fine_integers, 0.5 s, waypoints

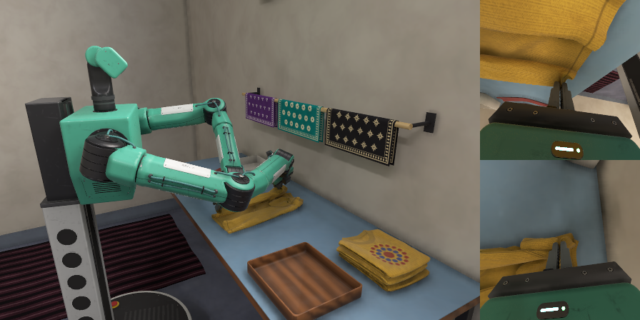R 732 84 71, 14 59 -79, 86 32 40, 4. L 436 -9 48, -21 53 -82, -93 -36 1, 3. Base. Camera 277 -1190 637, 20 93 -31, 98 -22 -3
73154,8417,7127,-14671,-23895,-9027,359,43635,-901,4750,-22362,15430,7094,329,0,0,0

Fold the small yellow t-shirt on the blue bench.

71581,10991,9969,-16319,-25068,-7578,101,42471,2119,5671,-23908,16445,4674,172,-3,0,1
